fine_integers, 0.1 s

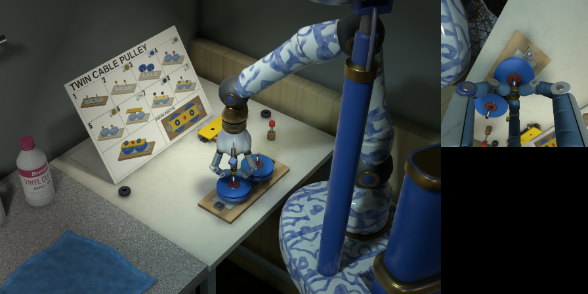R 262 256 88, 0 0 -100, 80 60 0, 15, tips 0 -16 130, 13 7 130, -14 8 130. Base. Camera -831 706 1130, 73 -28 -63, -35 -94 0
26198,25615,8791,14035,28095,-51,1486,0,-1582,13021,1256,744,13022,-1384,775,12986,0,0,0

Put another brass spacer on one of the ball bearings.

26197,25628,8468,14035,28095,-56,26,0,-1172,12786,715,445,12633,-792,472,12638,2,-1,0
